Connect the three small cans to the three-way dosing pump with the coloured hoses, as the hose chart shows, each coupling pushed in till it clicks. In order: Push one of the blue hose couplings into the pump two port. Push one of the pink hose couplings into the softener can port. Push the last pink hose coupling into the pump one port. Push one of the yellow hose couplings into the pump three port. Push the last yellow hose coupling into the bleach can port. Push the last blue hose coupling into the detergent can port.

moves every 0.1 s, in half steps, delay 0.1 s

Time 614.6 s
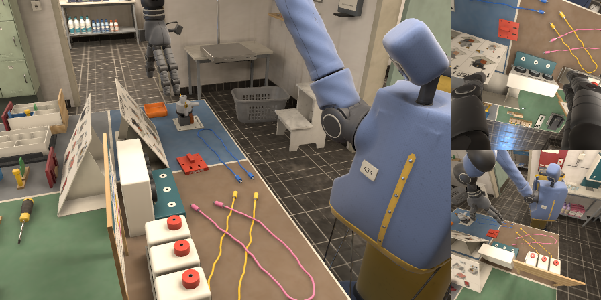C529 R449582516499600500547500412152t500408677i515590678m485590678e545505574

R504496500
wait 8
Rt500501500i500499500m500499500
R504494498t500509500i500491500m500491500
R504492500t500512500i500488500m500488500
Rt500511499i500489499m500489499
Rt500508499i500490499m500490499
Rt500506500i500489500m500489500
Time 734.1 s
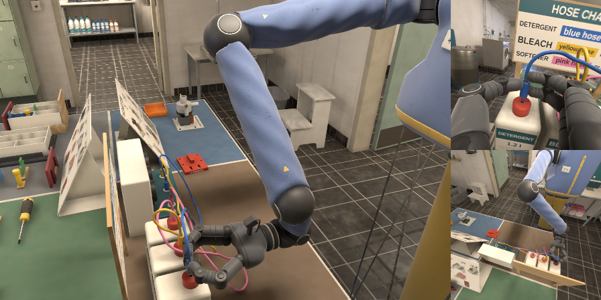C529 R473638385406500466466490593006t500484658i515511660m485514661e501542473

R504506499
Rt500514492i500488493m500487493
Rt500516491i500486492m500485492
Rt500517489i500485491m500484491
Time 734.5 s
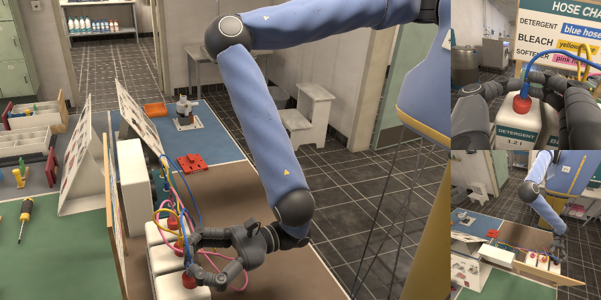C529 R473639385406500466466490593006t500484658i515512660m485514661e501543472

Rt500518489i500484491
R504502499
R504508499
R504514499
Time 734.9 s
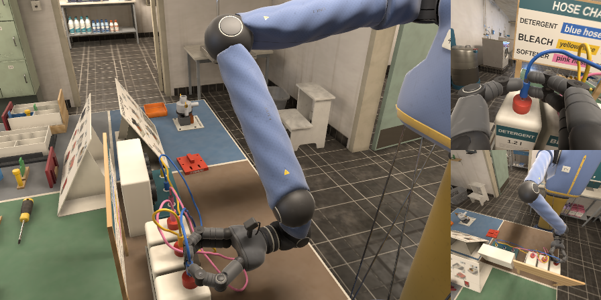C529 R473639385406500466466490593006t500484658i515511660m485514661e501543472

R504516499
R504518500
R504518500
R504514499
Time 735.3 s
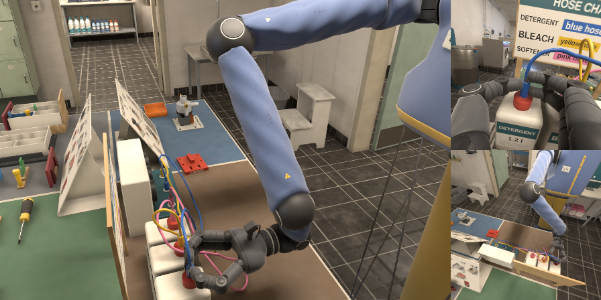C529 R473642385406500465466490593006t500484658i515511660m485514661e502544470

hold
R504514500
R504510500
R502504499
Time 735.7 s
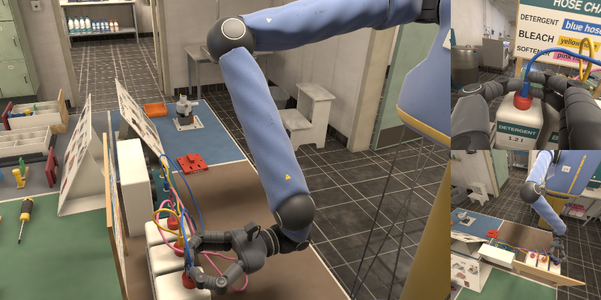C529 R473642385406500465466490593006t500484658i515512660m485514661e502544470

R502502499
hold
R502502499
hold
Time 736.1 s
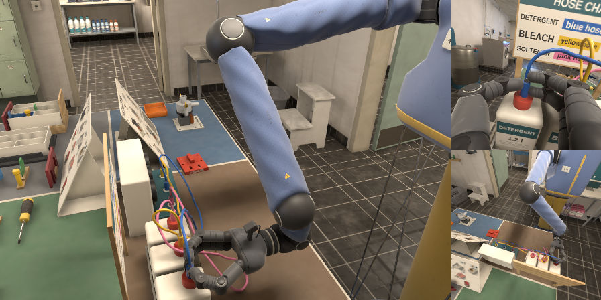C529 R473642385406500465466490593006t500484658i515511660m485514661e502544470

hold
Rt500515492i500488494m500486493
Rt500502499i500503502m500501501
Rt500482508i500521508m500519507
Rt500477509i500522507m500522507
Rt500475507i500525506m500524506
Rt500487502i500514502m500513502
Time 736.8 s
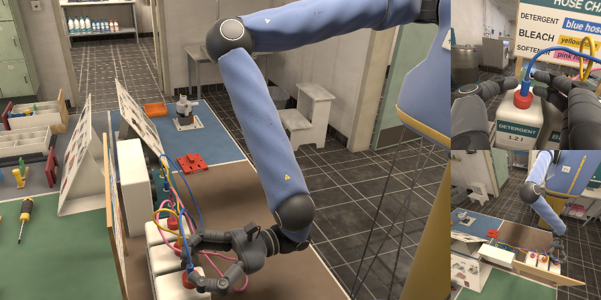C529 R473642384406500465466490593035t500470665i515527667m485528667e502545470

Rt500495501i500507501m500506501
Rm500501500
R504496499
hold
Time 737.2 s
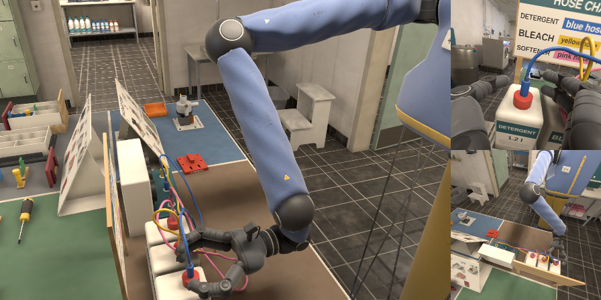C529 R473642385406500466466490593060t500458668i515540669m485541669e502545471

hold
hold
R509494501
R517492505
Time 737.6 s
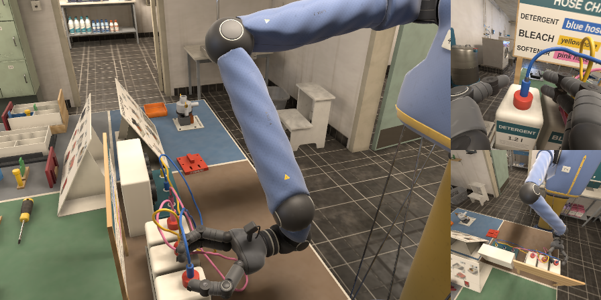C529 R473642385406500466466490593060t500458668i515540669m485541669e502545471

R529490509
R541486513
R551478517499500498500
R561470520499500496500
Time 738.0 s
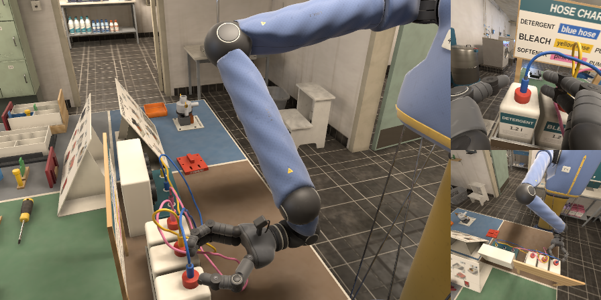C529 R480640387406501466466490593060t500458668i515540669m485541669e501548477

R568468522500500489500e496516563
R570468523502500478500e495518580
R568468522504500471500e500528598
R566474523503500469500e509544605
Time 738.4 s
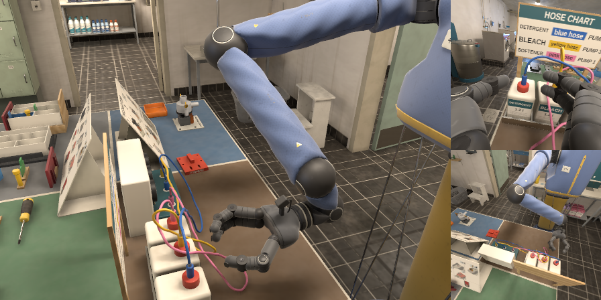C529 R494633392407514467466493594060t500458668i515540669m485541669e500554493

R561478520504500471500e514556597
R555482516504500475500
R547488513501500480500
R539492509500498483500
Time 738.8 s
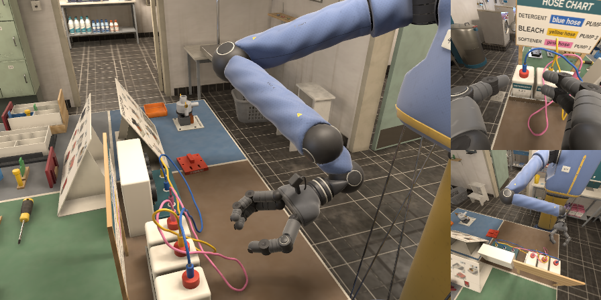C529 R506630397411534469466497594060t500458668i515540669m485541669e505570517

R532494505500498487500
R522494503500498494500
R513496502501498497500
hold
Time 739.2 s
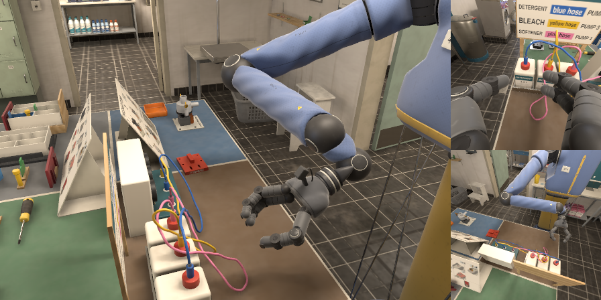C529 R511629399415542469466500594060t500458668i515540669m485541669e512582527

R504498499
R503496497498500501500
R504498499
hold
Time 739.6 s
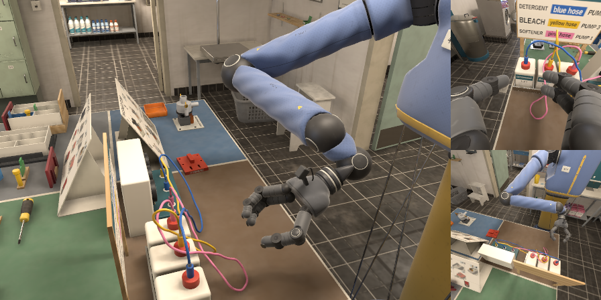C529 R512629399415542469465500594060t500458668i515540669m485541669e512582528

hold
hold
hold
hold
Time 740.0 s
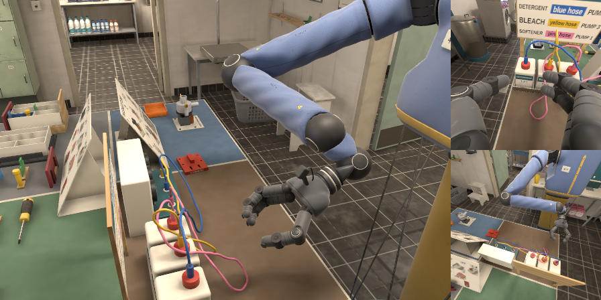C529 R512629399415542469465500594060t500458668i515540669m485541669e512582528

hold
hold
hold
hold
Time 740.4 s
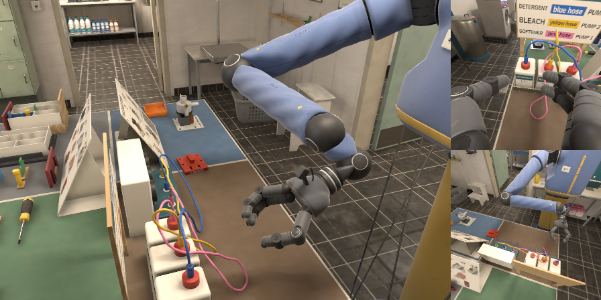C529 R512629399415542469465500594060t500458668i515540669m485541669e512582528

done
